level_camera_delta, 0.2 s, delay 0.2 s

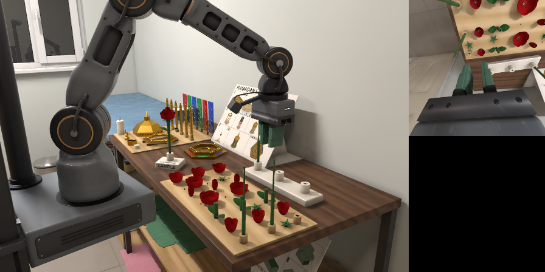R 159 241 776, 0 100 1, -51 -1 86, 20. Base. Camera 476, -1 28 96, 100 2 0

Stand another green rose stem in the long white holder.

R497506452499500500500 B500500500
